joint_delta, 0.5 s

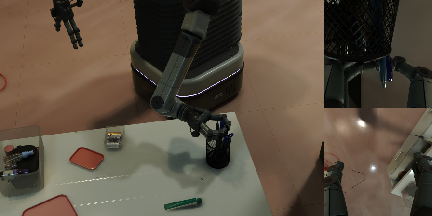R joints 85 -3 -69 74 56 -102 -22, 671 99 245, 0 0 -100, 0 100 0, 126, tips 0 -75 146, 12 74 147, -12 74 147. L joints 85 50 -116 45 -148 92 -131, 486 791 124, -32 95 -6, -94 -32 -5, 5, tips 0 13 128, 12 -9 130, -12 -9 130. Torso joints 66. Camera 1425 1710 1369, -45 -61 -66, -78 62 -4

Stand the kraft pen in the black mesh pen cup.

L499499500497500498499501t500501500i500499500m500499500
